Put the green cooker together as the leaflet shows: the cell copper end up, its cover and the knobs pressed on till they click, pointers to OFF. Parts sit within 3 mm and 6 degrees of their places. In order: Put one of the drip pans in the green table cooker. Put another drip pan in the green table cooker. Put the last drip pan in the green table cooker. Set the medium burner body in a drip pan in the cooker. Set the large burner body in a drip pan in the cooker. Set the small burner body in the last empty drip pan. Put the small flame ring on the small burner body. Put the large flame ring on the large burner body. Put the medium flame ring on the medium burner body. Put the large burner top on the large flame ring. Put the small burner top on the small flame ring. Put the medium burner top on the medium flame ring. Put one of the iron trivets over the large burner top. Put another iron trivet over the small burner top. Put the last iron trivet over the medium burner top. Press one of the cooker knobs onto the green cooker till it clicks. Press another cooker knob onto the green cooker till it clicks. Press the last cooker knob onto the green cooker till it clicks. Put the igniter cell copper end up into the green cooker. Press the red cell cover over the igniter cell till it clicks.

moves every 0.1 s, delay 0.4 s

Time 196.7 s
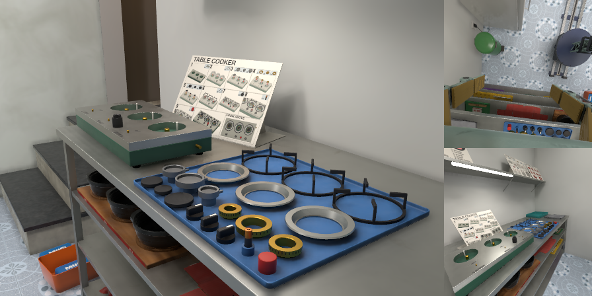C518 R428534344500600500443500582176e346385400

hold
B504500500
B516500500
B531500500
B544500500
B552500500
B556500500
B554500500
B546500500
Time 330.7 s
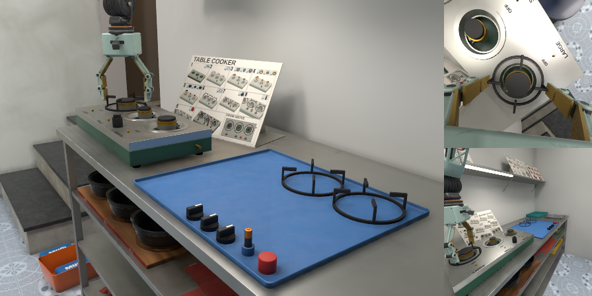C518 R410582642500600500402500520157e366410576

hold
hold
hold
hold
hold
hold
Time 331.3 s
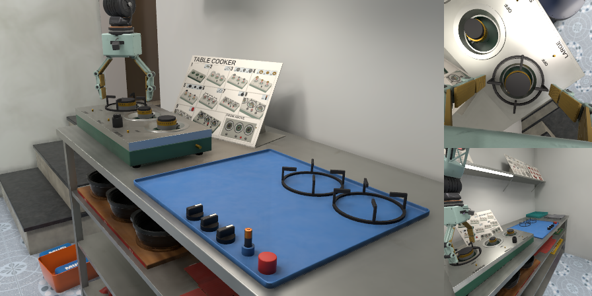C518 R411582642500600500402500520172e366410576

R500489500
R502478498
R511470490
R522472479
R533479469500500501500
R539488462
R543497460
R543499459
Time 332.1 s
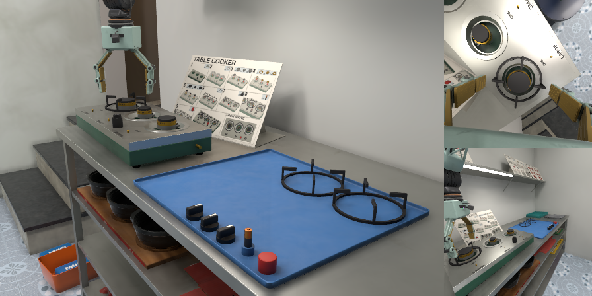C518 R413573640501600500402500520172e366403570

R543501459
R543503459
R543505460499499499500
R543506460
R542506460
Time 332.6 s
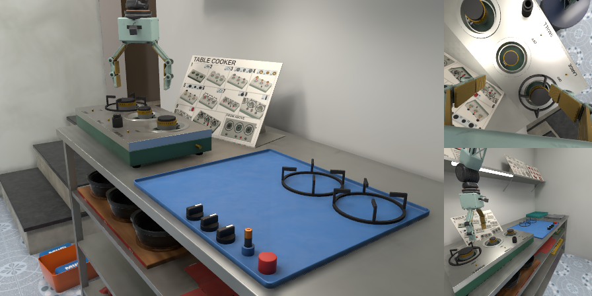C518 R432568622499600501402499520172e375401559

R542506460
R542507459
R543507460
R543507460
R542506460
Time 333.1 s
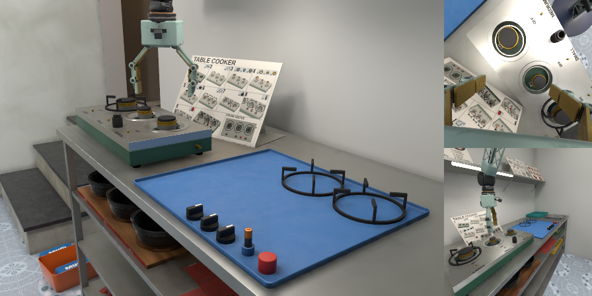C518 R455570601498600501402498519172e389404547

R542507460
R542507460
R543506460
R542506460499499498500
R542507460
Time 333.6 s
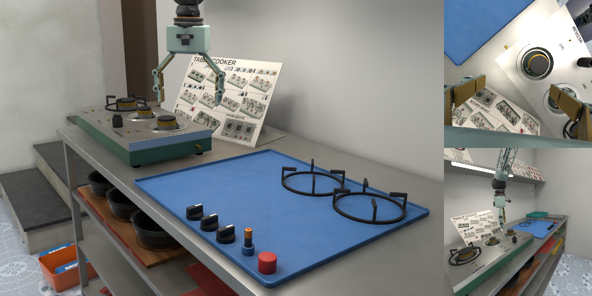C518 R477574580498600501402498519172e403409536

R542507460
R543507460
R543506460
R543507460
R543507460
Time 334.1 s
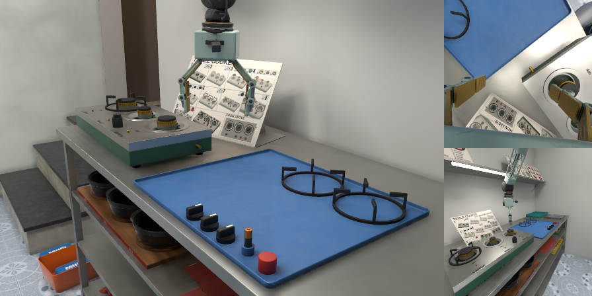C518 R499577559498600501402498518172e416417524

R543507460
R542507460
R542509461
R542510461
R543511461499499498500
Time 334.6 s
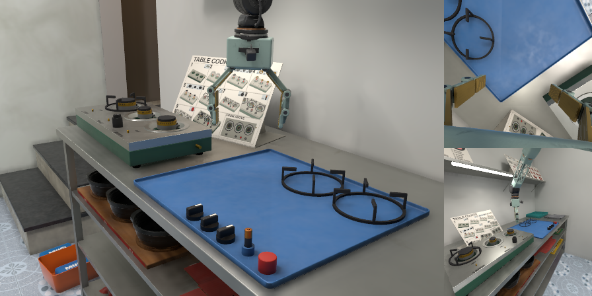C518 R524580536498600501402498518172e432432509

R543512461
R540515463500500498500
R535517468
R525518477
R515516488
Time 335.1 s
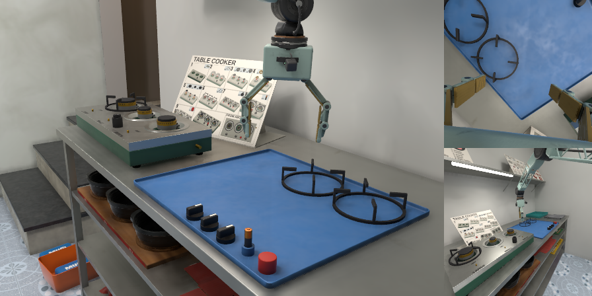C518 R544584518498600501402498517172e442446499

R507510495
hold
hold
hold
hold
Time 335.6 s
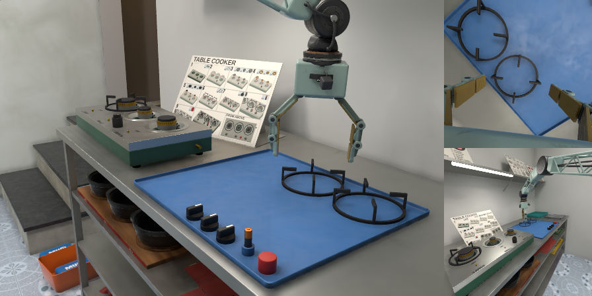C518 R560593503498600501402498517172e452466490

hold
R500509500
R500519500
R500524500
R500518500
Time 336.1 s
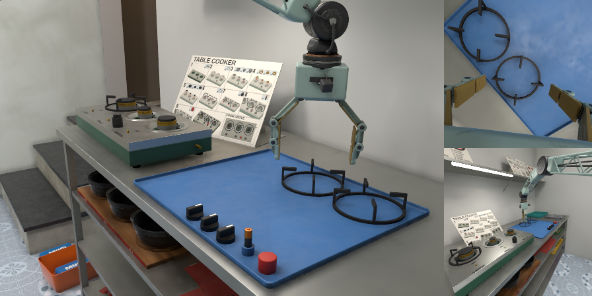C518 R560593503499600501401499517172e451465491

R500509500
hold
hold
R500500500500500500475
hold
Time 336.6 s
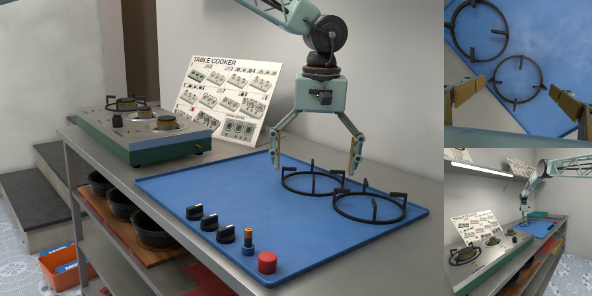C518 R560601503499600501402499517172e453470491

hold
hold
hold
hold
hold
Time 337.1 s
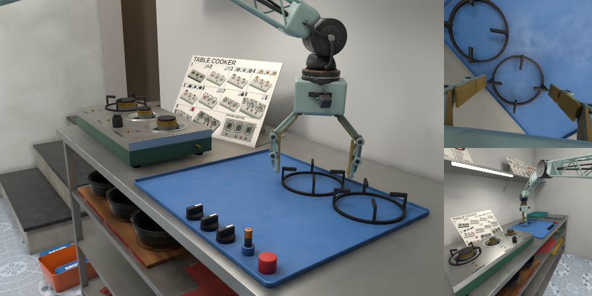C518 R560602503499600501402499517165e453470491

hold
R500489500
R499478501
R492464507
R484459514
R473461522
R466467528499500501500
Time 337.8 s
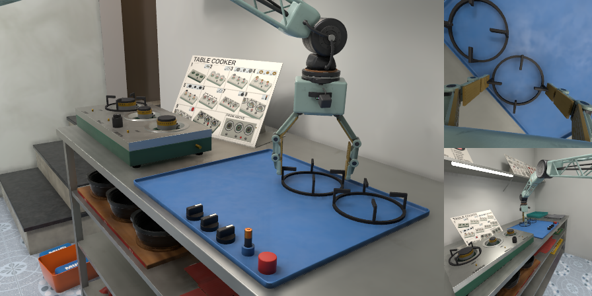C518 R560601503499600501402499517157e452469491

R461476533
R459480535
R458485536
R457486536
R457489536
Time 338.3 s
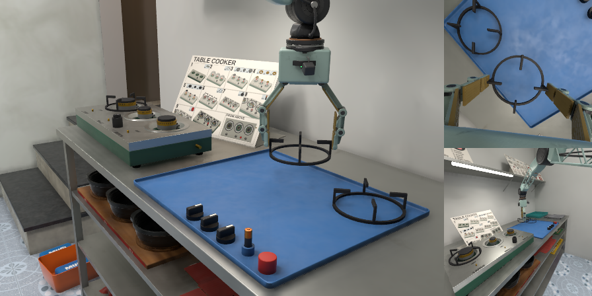C518 R548582513502600501402502518157e440442498

R457491536
R457493536500501502500
R457493536
R457493537
R457493537
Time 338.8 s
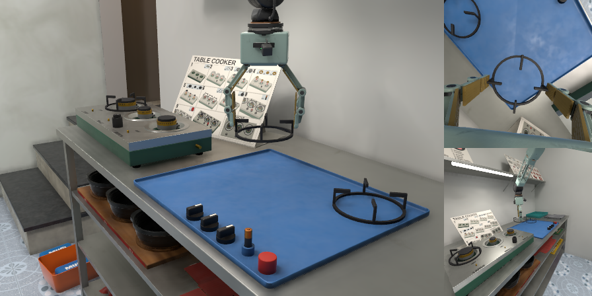C518 R525575531502600500402502518157e427424509

R457493537
R457494536
R457494536
R457494536
R456494537
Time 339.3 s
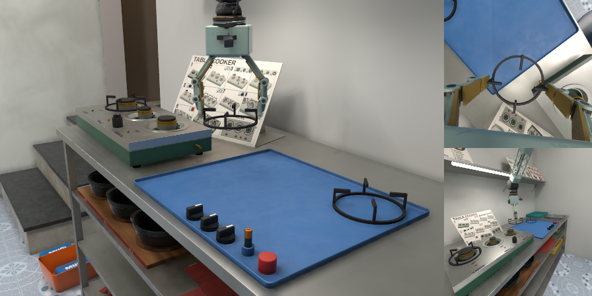C518 R502572550502600499402502519157e414412520

R457494537501501502500
R457494536
R457495536
R458496537
R457496537
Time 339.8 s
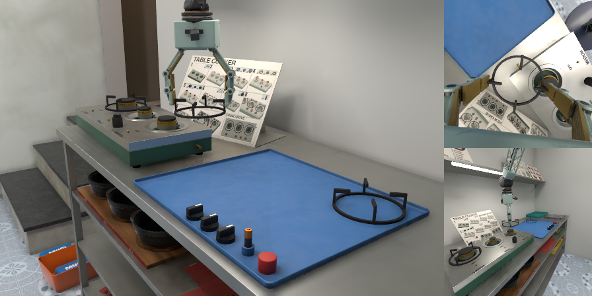C518 R480569569502600500402502519157e400403530

R457498537
R457500537
R458504537
R459509535
R465516529
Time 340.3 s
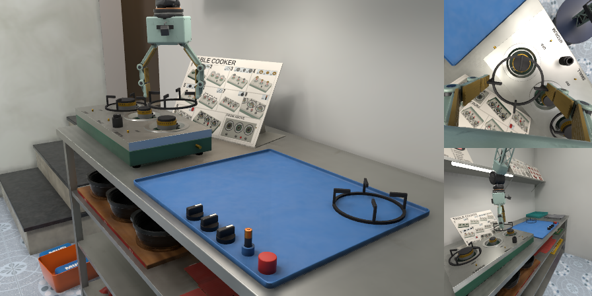C518 R457567588501600500402501520157e387398541

R474521522
R486521512
R495516504
R500509500
hold
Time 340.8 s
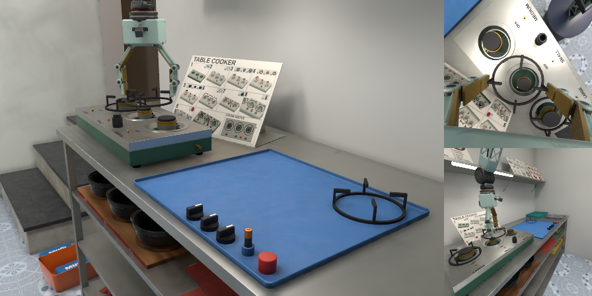C518 R438570604501600499402501520157e379398550

hold
hold
R501505500
R501510500
R500512500
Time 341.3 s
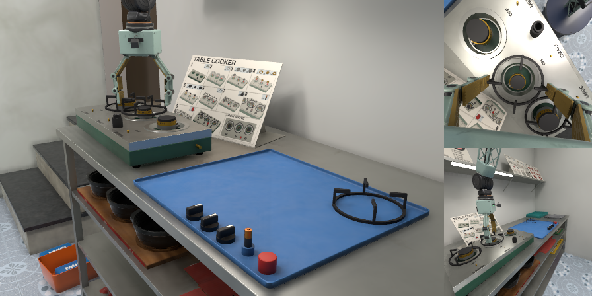C518 R434578607500600500402499520157e380402554

R500508500
R500504500
hold
hold
hold
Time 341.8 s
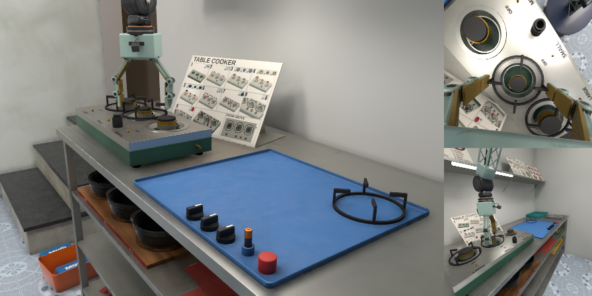C518 R434581607499600500402499520157e382404556

R500501500499500500515
hold
hold
hold
hold
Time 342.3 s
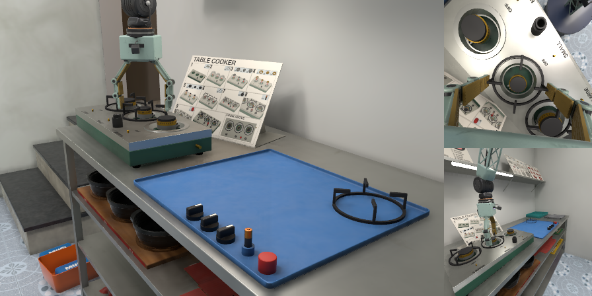C518 R434582607499600500402499520157e382404556

hold
R500489500
R502479498
R512475488501501499500
R525481476501503500500
R536490466500506501500
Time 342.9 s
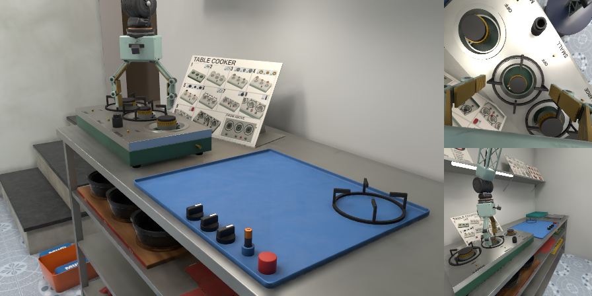C518 R434582607499600499402499520172e382404556

R541496463500508500500
R542501461500510500500
R542501460501510499500
R543503460501511499500
R542504460500512498500
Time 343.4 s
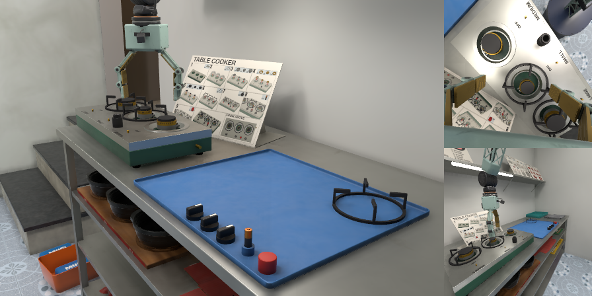C518 R446573596500600501403499525172e386400545

R543506460500513498500
R542506461500514498500
R542506460500515498500
R542506461500515498500
R542506461500515497500
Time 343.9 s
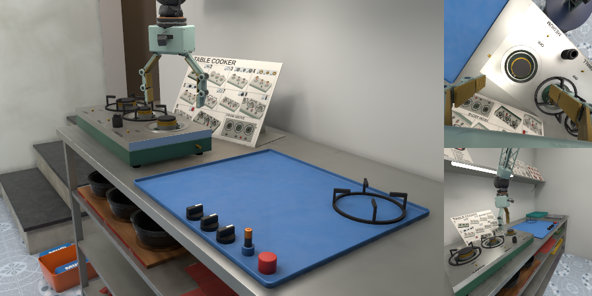C518 R466574578500600503409498542172e397402534

R542505461500515497500
R541506461500516497500
R542506460500516497500
R542506461500516497500
R542506461500516497500
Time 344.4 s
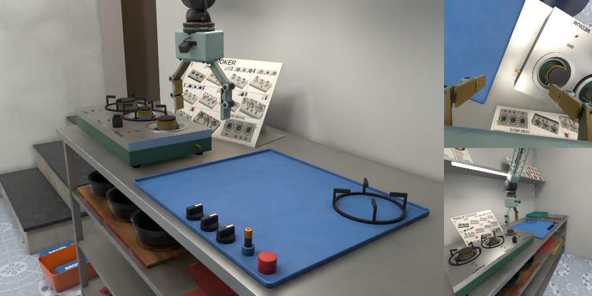C518 R488577557501600504424498565172e410408521

R542506461500516497500
R542506461500516497500
R543506461500516496500
R542506461499516496500
R542506461499515496500
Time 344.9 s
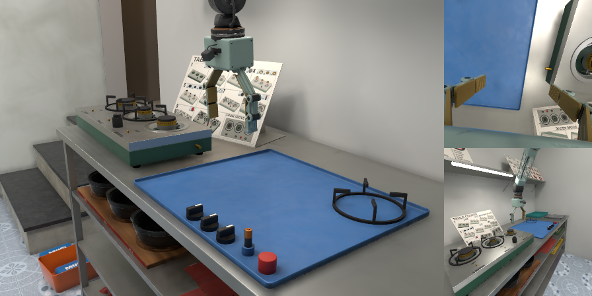C518 R510579537504600505446498584172e421416509

R543506462499515497500
R543506461499515497500
R542506462499514496500
R542506461499513496500
R542507461499513496500
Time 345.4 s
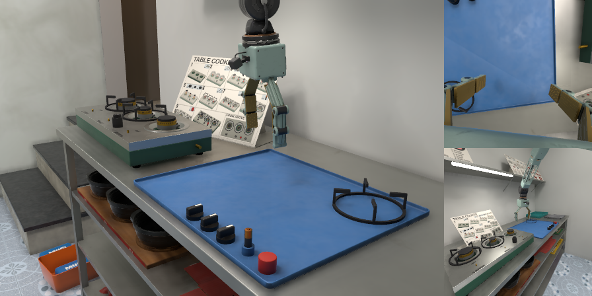C518 R532582516508600504472499596172e432427497

R543508461499512496500
R543508461499511497500
R543508462499510497500
R543509462499510496500
R540509464499508496500
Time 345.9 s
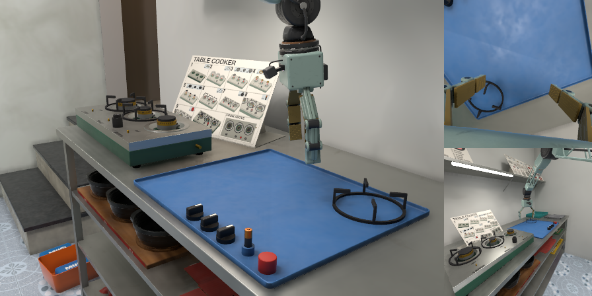C518 R554585495510599501497499600172e442443486

R537510467499505497500
R528511476
R519510485499501497500
R510505494
R505502498
